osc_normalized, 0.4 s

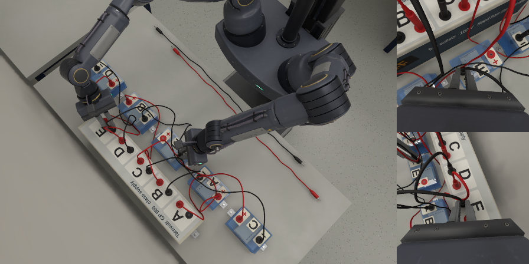R 683 -171 134, 13 48 -87, 97 -25 0, 11. L 566 56 77, 41 -29 -87, -57 -82 0, 11. Base. Camera 690 268 1131, -20 -21 -96, -73 68 0

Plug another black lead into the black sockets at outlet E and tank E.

[-0.012, -0.001, -0.083, -0.020, 0.010, 0.000, 1.00, -0.009, 0.000, -0.065, 0.015, 0.019, -0.001, 0.99, 0.000, 0.000, 0.000]
